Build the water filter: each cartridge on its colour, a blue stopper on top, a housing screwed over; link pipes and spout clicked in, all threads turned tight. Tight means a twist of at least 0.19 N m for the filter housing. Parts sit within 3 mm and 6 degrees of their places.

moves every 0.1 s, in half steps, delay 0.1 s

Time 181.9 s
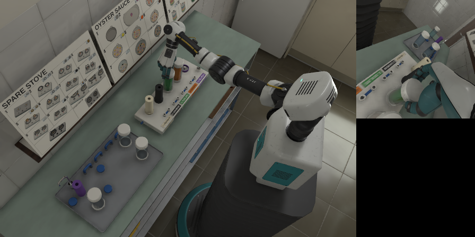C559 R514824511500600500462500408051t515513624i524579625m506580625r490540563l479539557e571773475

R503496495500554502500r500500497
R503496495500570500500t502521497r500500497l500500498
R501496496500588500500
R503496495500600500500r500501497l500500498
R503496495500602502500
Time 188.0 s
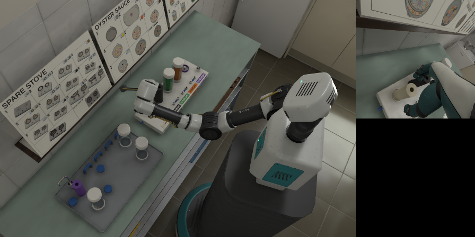C559 R487821471500600500503500600067t514506624i524588626m506587625r490540566l478539559e558795419

B501502500
B503508500
B505517500
R499496492 B508526500
B510534500
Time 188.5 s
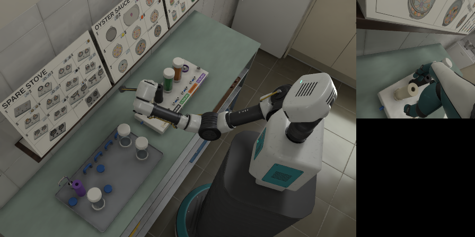C559 R485821470500600499504501600067t514506624i524588626m506587625r490540566l478539559e556795416

B513542500
B515549500
B517554500
B519559500
B521563500
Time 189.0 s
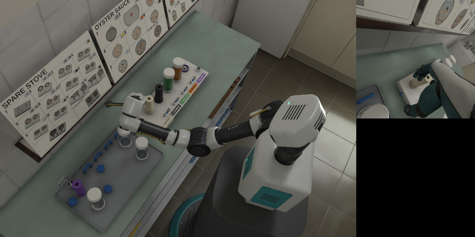C559 R472821449500600500503500600067t514506624i524588626m506587625r490540566l478539559e543795396

B522568500
B522569500
B522571500
B522571500
B522570500
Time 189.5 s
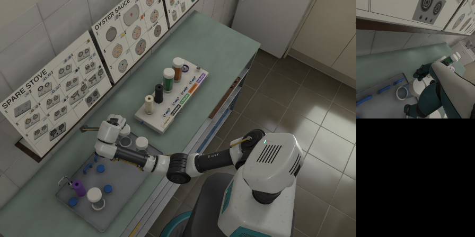C559 R452821419500600500503500600067t514506624i524588626m506587625r490540566l478539559e523795367

B521567500
B520565500
B519560500
B517555500
B515548500
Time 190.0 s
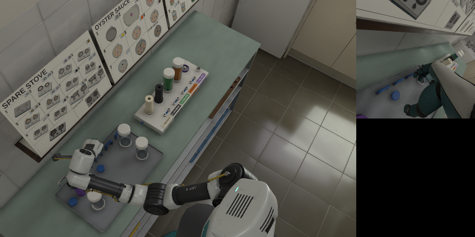C559 R432821389500600500503500600067t514506624i524588626m506587625r490540566l478539559e503795337

B513542500
B511534500
B508526500
B506518500
hold
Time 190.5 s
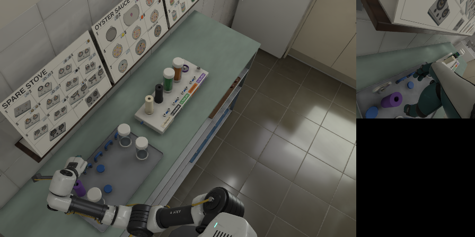C559 R420821371501600500504500600067t514506624i524588626m506587625r490540566l478539559e492795319

hold
hold
hold
hold
hold
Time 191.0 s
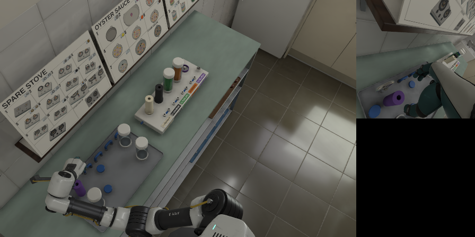C559 R419821371500600499504500600067t514506624i524588626m506587625r490540566l478539559e490795318

hold
hold
hold
R501510494t501503500i500498500m500498500
R500526490t501506500i500496500m500495500
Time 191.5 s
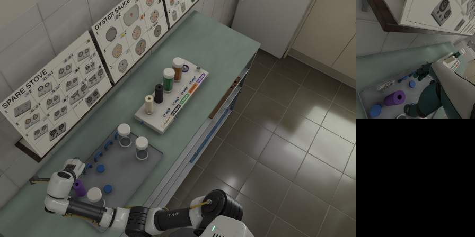C559 R419821370500600500503500600067t514506624i524588626m506587625r490540566l478539559e490795318

R499544484i500496500
R500554486t500505500i500496500m500495500
R500558488t500504500i500495500m500496500
R501556494t500501500i500499500m500499500
R502546498t500506500i500497500m500497500r500500499
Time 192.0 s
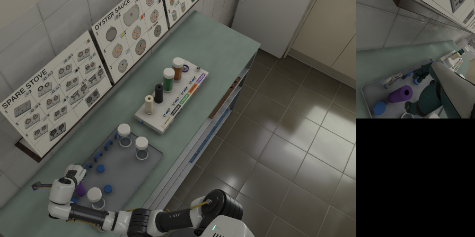C559 R418832368501600500503500600054t515513624i524582626m506581625r490540566l478539559e492797316

R502536500t500499500i500499500m500500501r500500501
R502524498t500507500i500495500m500496500r500500499
R502516498t500499500i500499500m500499500r500500501
R502506498m500500499
Rm500501500
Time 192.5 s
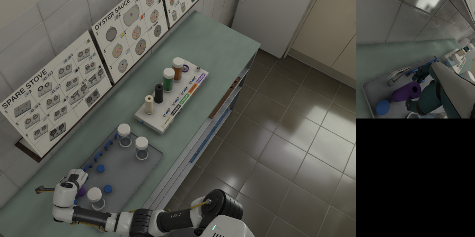C559 R418841368500600500504500600046t515517624i524578626m506578625r490540565l478539559e494799316

Rm500501500
Rt500499500
hold
Rt500512500i500488500m500488500
hold
Rt500508500i500492500m500492500
Rt500504499i500499499m500501499r500500499
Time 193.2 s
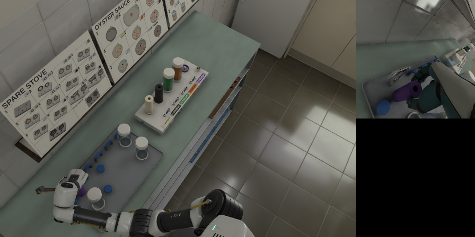C559 R419842368500600500503500600034t515521625i524571626m506570626r490540566l478539559e494799316

Rt501511497i499497498m500499498r500500497l500500498
Rt502517496i499494498m500495498l501500497
R504490501t501514496i499492498r500500497
R510476510t501514497i499490498m500492498r500500497l501501498
R521458527t501514497m500491498r500500497l500500498
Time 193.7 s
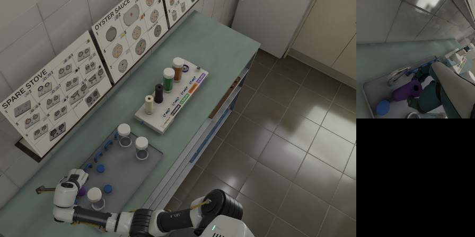C559 R419841368500600500503500600032t515524624i524572625m506571625r490540563l479539556e494799316

R535438549i499490498r500500497l500500498
R546426565t501515497m499493498r500500497l500500498
R551422574
R554424576t501516496r500501497l500501498
R556426576
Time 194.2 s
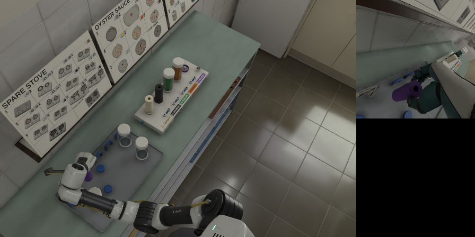C559 R428826383500600500503500600032t515523624i524570625m506570625r491540559l479540553e497801324

R556426578
R556428580r499501499l500501499
R557432582
R559436583
R561442585r500501499l500500499
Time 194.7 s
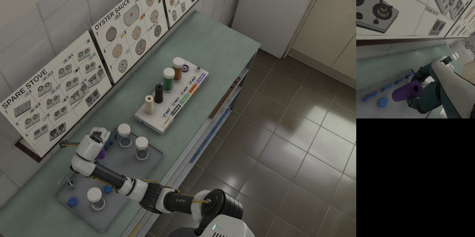C559 R442810403500600499503501600032t515523624i524570625m506570625r490541557l478542552e502800342

R562446587
R564450589
R564454590
R564460590
R564464592
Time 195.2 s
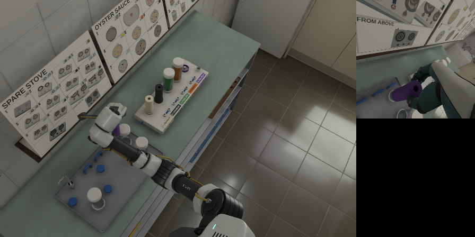C559 R457799426500600499503501600032t515523624i524570625m506570625r490542556l478542551e512795363

R566468592
R566470592
R565474594
R565478596
R563482597
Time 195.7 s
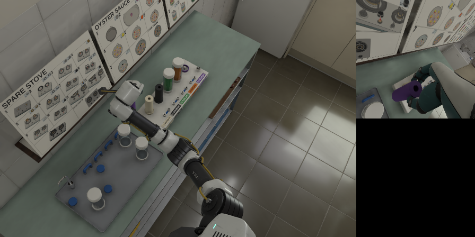C559 R473792450501600499503501600032t515523624i524570625m506570625r490542556l478541551e527784380

R565482596
R563484595
R563484593
R554486578
R540488556
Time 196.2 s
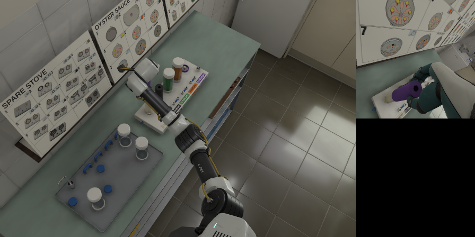C559 R489790474500600499504501600032t515523624i524570625m506570625r490542556l478541551e533773389

R521492529
R510494509t502516496m501491497r500501500
hold
hold
hold
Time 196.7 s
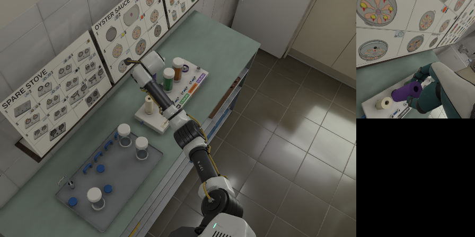C559 R493789481500600499503501600031t515524624i524569625m506570625r490543556l478541551e532768391

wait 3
R501496494
hold
hold
R501494496
hold
hold
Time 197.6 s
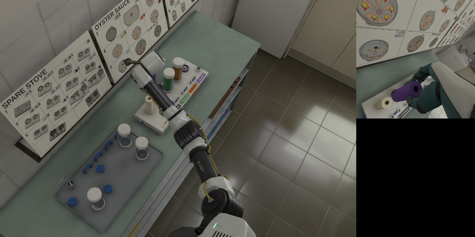C559 R493789481500600500504500600031t516524624i524569625m507570625r490543556l478541551e532768391

B499498500
B498494500
B497489500
B495484500
B493480500
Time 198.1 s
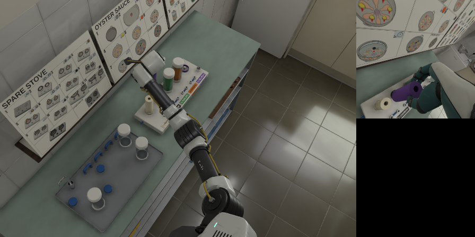C559 R494789482501600500504500600031t516524624i524569625m507570625r490543556l478541551e533768393

B492476500
B491472500
B490469500
B489466500
B488463500
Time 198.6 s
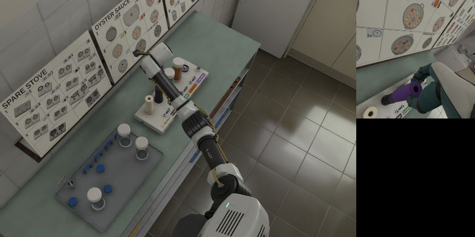C559 R502789494500600500504500600031t516524624i524569625m507570625r490543556l478541551e541768404

B487461500
B487458500
B487458500
B486458500
B486458500
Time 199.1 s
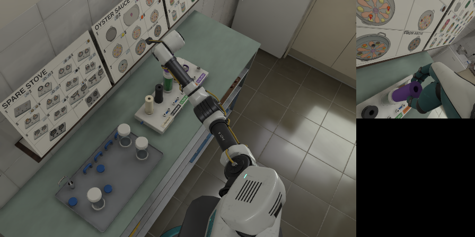C559 R514789511500600500504500600031t516524624i524569625m507570625r490543556l478541551e553768421

B486458500
Rt500517496i498492499 B487460500
B487460500
B488463500
B489466500
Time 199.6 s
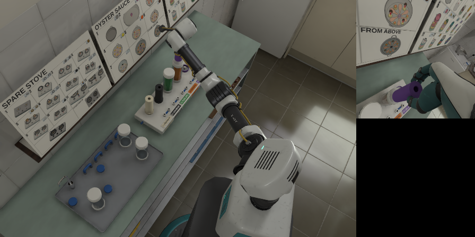C559 R526789530500600500504500600031t515524624i524569625m506570625r490543556l478541551e565768440

B490470500
B491472500
B492476500
B494480500
B495485500
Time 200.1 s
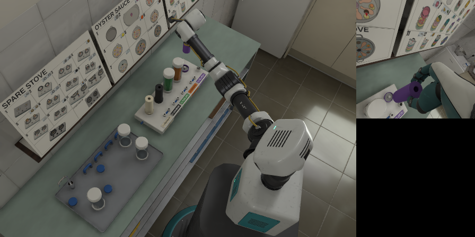C559 R535789543500600500504500600031t514524624i524569625m506570625r490543556l478541551e575768453

B497489500
B498494500
hold
hold
Rt502517496
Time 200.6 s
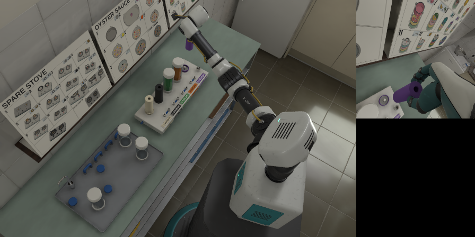C559 R538789547500600500504500600031t514524624i524569625m506570625r490543556l478541551e578768457

hold
hold
R504510497
R501526496
R501552496
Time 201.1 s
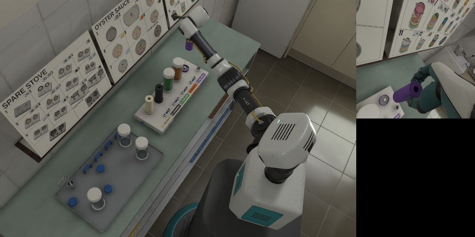C559 R538790547500600500504500600031t515524624i524569626m506570625r490543556l478541551e578768457

R499574496
R499594496
R499598496
R499596496
R499588496
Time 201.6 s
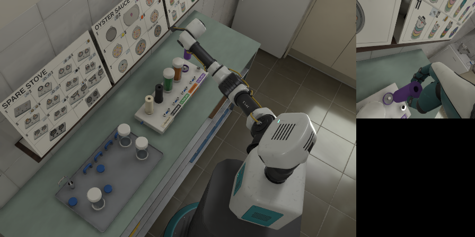C559 R538809547500600499503501600031t515524624i524569626m506570625r490543556l478541551e580775455

R499566496
R501540496
R503516495
R503502495
hold
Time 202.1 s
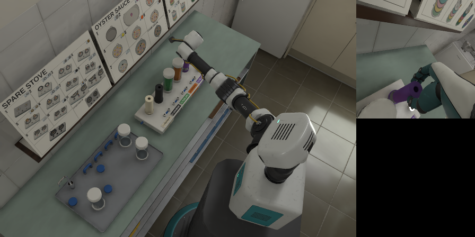C559 R537825547500600499503501600031t515524624i524569626m506570625r490543556l478541551e577780452

hold
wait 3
R503492495t503517496
hold
hold
hold
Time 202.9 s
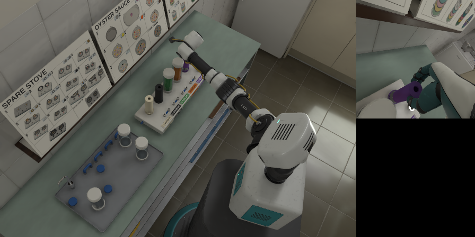C559 R537825548500600500503500600031t516524624i524569626m506570625r490543556l478541551e577780452

R501504494500500502500
R499512494501500504500
R499518494
R501518496
R501518496
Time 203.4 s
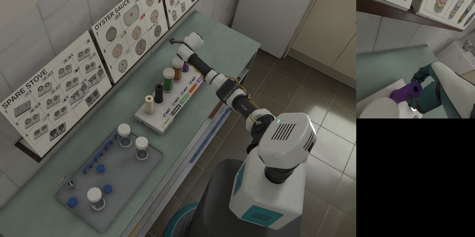C559 R537828547499600500503500600031t516524624i524569626m506570625r490543556l478541551e578780451

R503518493
R501514494
R503510493
hold
Rt500517496
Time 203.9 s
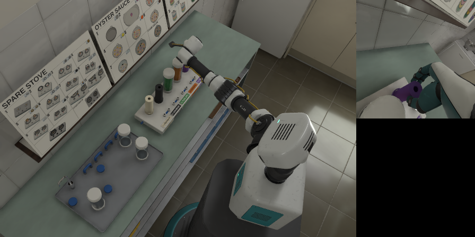C559 R537833547499600500503500600031t516524624i524569626m506570625r490543556l478541551e576781450

hold
hold
hold
R501498496t501513497i499494498m500493498
Rt500504499i500498499m500498499
